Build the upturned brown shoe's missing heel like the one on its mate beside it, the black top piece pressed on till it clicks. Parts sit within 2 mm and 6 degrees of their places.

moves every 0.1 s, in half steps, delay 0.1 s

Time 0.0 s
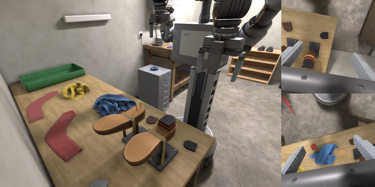C530 R526537477500600500568500426110e521455545 L565555369500600500567500426110e624479392

hold
B504500503
B516500509
B531500518
B545501526
L493508488 B554502532
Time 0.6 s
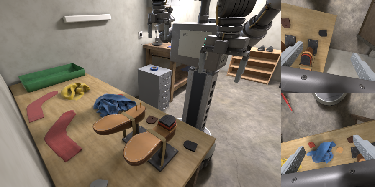C530 R521537466500600500571500429110e511455533 L564554360500600500571500429110e622479385

B558502534
L503500498 B558502533
B552501529
B543501525
B529501518
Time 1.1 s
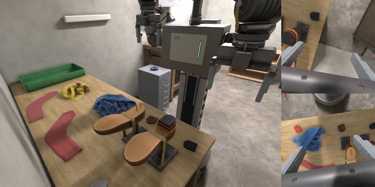C530 R507537434500600500578500438110e491455501 L563555334500600500578500438110e618479366

L501496506 B515500509
hold
hold
hold
hold
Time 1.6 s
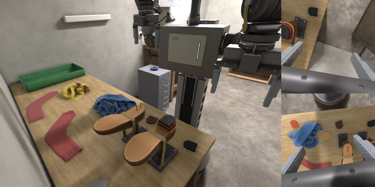C530 R506537431500600500579500439110e488455497 L563554332500600500579500439110e617479364

hold
hold
hold
hold
hold
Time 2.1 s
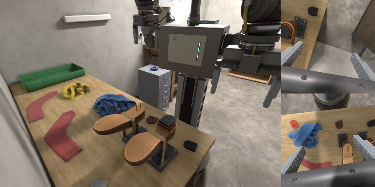C530 R506537430500600500579500439110e488455497 L563555331500600500579500439110e617479364

hold
R491526494500506500471e474514481 L495524508500514500460
R484552489500512500500e454528465 L493548519500528500460
R473582484500516500500e448536450 L489574531500544500460
R466598479500520500500e453538444 L485590536500552500464e503540467
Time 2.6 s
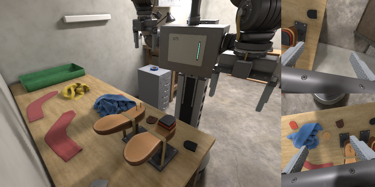C530 R503547429500600500575500434081e481460491 L562563335500600500567500426090e618482361

R463604478500524500500e456542441 L485596540500558500500e499552461
R465606477500524500500e457548439 L485600540500558500500e491556463
R465606477500522500500e461552437 L485598540501558502500e486562462
R466606479500522500500e462558439 L484598543503558501500e479560466
R464606480498524501500e462562439 L484598543500560500500e472560470
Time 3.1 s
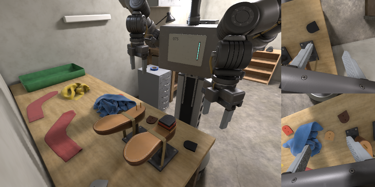C530 R494574423500600501560501420081e471472475 L558588345500600500522500402068e616497352

R463608478498524501500e452576443 L484598543500560500500e470568471
R463606478500524500500e447588446 L483596541500560500500e467568474
R465606477500524500500e444600452 L485598540500558500500e461564482
R465606477498524501500e449602456 L485598540500558500500e455558488
R466606479498522501500e458600463 L487594539501556502500e455556493
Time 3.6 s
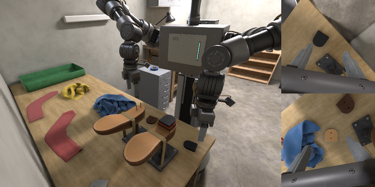C530 R484602417500600501541501409081e458495461 L554614356501600500469500405068e605513346

R466604479498522501500e460602471 L488574534501546502500
R467600481500522500500e468600475 L493554523500532500500
R471582483500518500500e481576481 L496528512500516500500
R478560488498514501500 L499510506500506500500
R490532495
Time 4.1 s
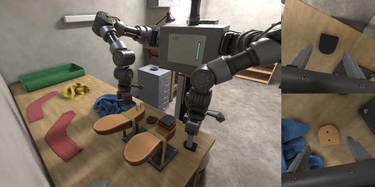C530 R477625412500600501525501403081e452517455 L551626361500600500446500416068e599521346

hold
hold
R502498499
hold
R500510500
R501530502
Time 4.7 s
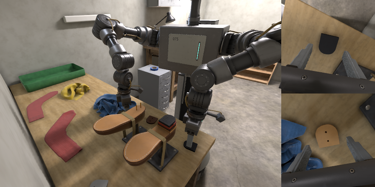C530 R476626412500600500524500403081e451518454 L552626361500600500446500416068e599520346

R501546502
R500546500
R500532500500500500466
R500516500
hold
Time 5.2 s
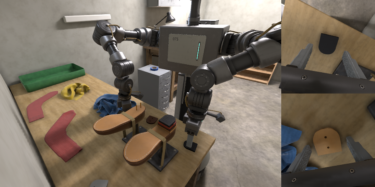C530 R476635412500600500524500403075e451526452 L552626361500600500447500416068e599520346

R501500502
hold
hold
hold
hold
R500474500500498500500
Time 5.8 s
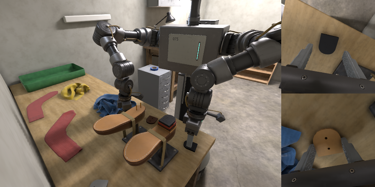C530 R476636412500600500524500403058e451526452 L552626361500600500447500416068e599520346

R500444500500494500500
R501414497500486500500
R502396496500478500500
R504388491500474500500
R505388485502474499500e526414519
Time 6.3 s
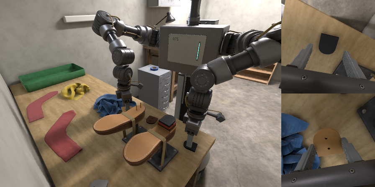C530 R477617412500600500535500407058e452514456 L552626361500600500447500416068e599520346

R506392472502474499500
R507392462500474500500
R511404450500474500500
R515412437500474500500
R518430420500474500500e578460458
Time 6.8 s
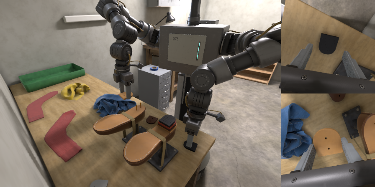C530 R479588401500600500558500419058e463493457 L552626361500600500447500416068e599520346

R522452411500474500500e606456447
R517476418501480502500e605468449
R513492438498484501500e578488458
R505500466
R500502488
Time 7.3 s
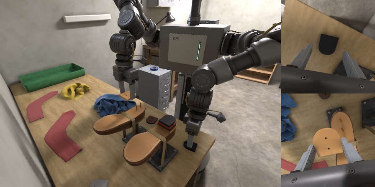C530 R483582384500600501570500429058e483487447 L552626360500600500447500415068e599520346

R498502501500500500500
hold
hold
R520504494
R539508490
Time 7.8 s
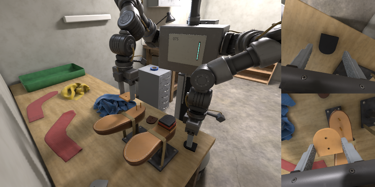C530 R484582383500600500571500429058e485488446 L552626361500600500447500416068e599520346

R549514488
R549516488
R535522492
R517526497
R503524501
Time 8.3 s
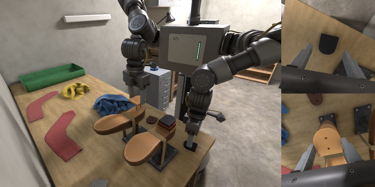C530 R494587380500600501571501429058e489490441 L552626361500600500447500416068e599520346

R498520501
R498522501
R500528500
R500532500
R500532500
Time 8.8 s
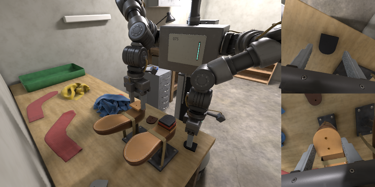C530 R494594380500600500571500429058e488494439 L552626361500600500447500416068e599520346

R501520502
R501506502
hold
hold
R500500500500500500517
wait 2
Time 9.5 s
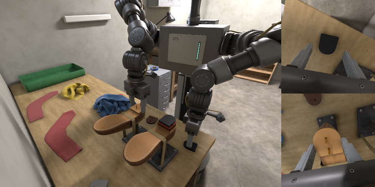C530 R494597380500600501571500429058e487496439 L552626361500600500447500416068e599520346

hold
hold
hold
R501486502
R501462502
R509440514500498500500
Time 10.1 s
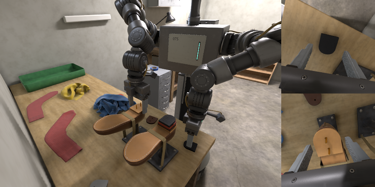C530 R494596380500600501571500429075e487495439 L552626361500600500447500416068e599520346

R523430537500496500500
R539456563500492500500
R551504577500488500500
R553548580500488500500
R551574577502488499500
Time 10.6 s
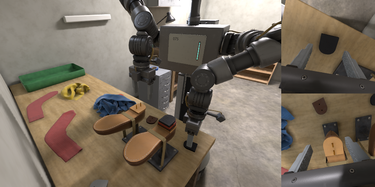C530 R501585391500600500574500433075e487484447 L552626361500600500447500416068e599520346

R543588565502488499500
R535596551500488500500
R524606539500488500500e499558458
R515610524500488500500e498574452
R507602512500488500500e482588457
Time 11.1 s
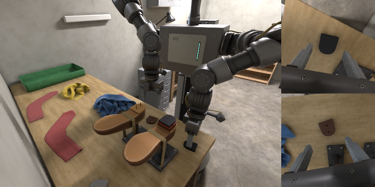C530 R511611407500600500582500442075e484497439 L552626361500600500447500416068e599520346

R502582503500492500500e478578469
R500554500500494500500
R500524500
hold
hold
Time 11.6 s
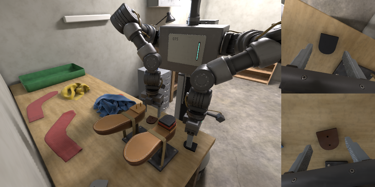C530 R512626408499600500585501447075e482509435 L552626361500600500447500416068e599520346

hold
hold
hold
R499520503
R499540503
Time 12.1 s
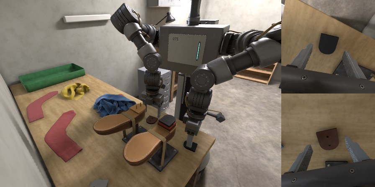C530 R512626408499600500585501447075e482508435 L552626361500600500447500416068e599520346

R499548503e485550488
R500540500499500498468e477554493
R500524500
R500510500500500500500
hold
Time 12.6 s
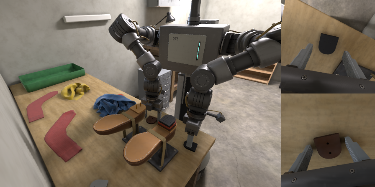C530 R512636408500600500585500447064e478519432 L552626361500600500447500416068e599520346

R501500502
hold
hold
hold
hold
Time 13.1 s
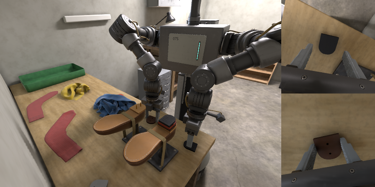C530 R512636409500600500585500447054e479519432 L552626361500600500447500416068e599520346

hold
R499482498500510500500
R499462498500520500500
R499450498500542500500
R501450497500562500500
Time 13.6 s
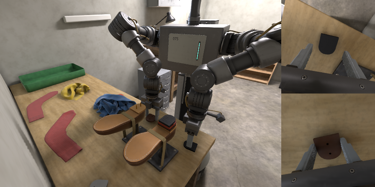C530 R512629408500600500576500435054e477515434 L552626361500600500447500416068e599520346

R500452496500570500500
R497452495500572500500
R497450495500574500500
R497452495502574499500
R497450495500574500500e495472518
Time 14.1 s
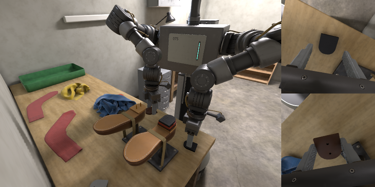C530 R511617407500600500521500402054e474508439 L552626361500600500447500416068e599520346

R497452495500574500500e496472517
R498452497500574500500e495474518
R499450494500576500500e493476516
R497450495500574500500e493478516
R497452495500572500500e493478516
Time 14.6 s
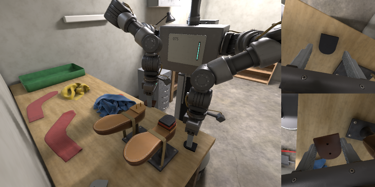C530 R510604406500600500457500410054e473502443 L552626361500600500447500416068e599520346

R497452495500574500500e496480517
R499452494500576500500e498478515
R497452492500574500500
R494454490500574500500
R491456486500574500500
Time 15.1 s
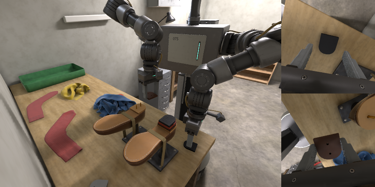C530 R509592404500600500410500456054e472497447 L552626361500600500447500416068e599520346

R490458480500574500500
R487462472500574500500
R484468467500574500500
R481476462500574500500
R480484461500572500500
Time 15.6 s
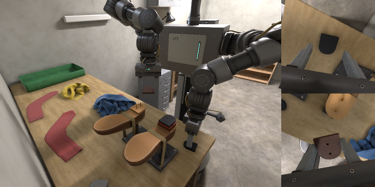C530 R506583397500600500402500520054e473496447 L552626361500600500447500416068e599520346

R477492460500572500500e517506485
R477498460500570500500e525496487
R483500466500558500500e522498486
R487500475500542500500
R491502486498524501500
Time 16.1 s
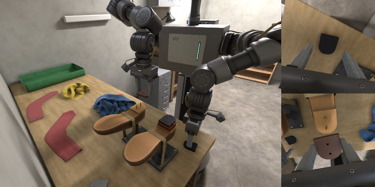C530 R501582388500600500425500566054e476496444 L552626361500600500447500416068e599520346

hold
hold
R501498502
hold
hold
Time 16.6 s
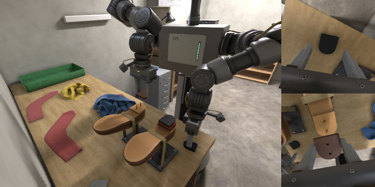C530 R501582387500600499430500571054e477497443 L552626361500600500447500416068e599520346

R487504487
R473508477
R466512469
R468514468
R478520476
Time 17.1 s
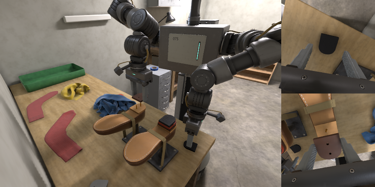C530 R495584381500600500429500571054e478500441 L552626361500600500447500416068e599520346

R489524490
R496522498500500500500
R498518501
R500518500
R500522500
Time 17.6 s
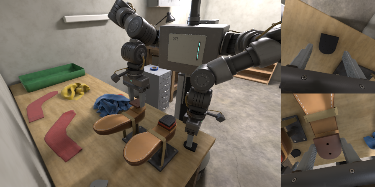C530 R493590380500600500429500571054e478504439 L552626361500600500447500416068e599520346

R500524500
R500524500
R500516500
hold
hold
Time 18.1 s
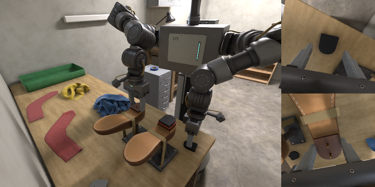C530 R493594380500600500429500571054e477507438 L552626361500600500447500416068e599520346

R500500500500500500517
hold
hold
hold
R501496502
R501474502
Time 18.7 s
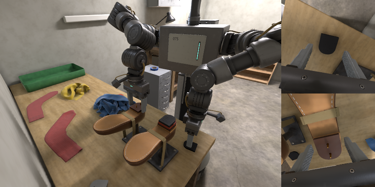C530 R493595380500600500429500571071e477507438 L552626361500600500447500416068e599520346

R497448507
R488434534500498500500
R475438565500496500500
R466460592500496500500e436454578
R458484607500496500500
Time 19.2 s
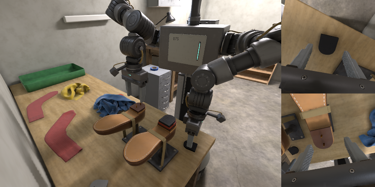C530 R490582388500600500428500570071e470496449 L552626361500600500447500415068e599520346

R457504612502496499500
R459514611502496499500
R460522610502496499500
R459526608500496500500
R458530609500496500500e441512587
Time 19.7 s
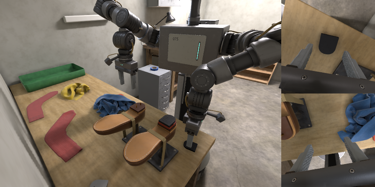C530 R480583413500600499426500567071e454495467 L552626361500600500447500416068e599520346

R459532608502494499500e448514587
R461532607
R460532605503496501500
R458530607501496502500
R460530605500496500500
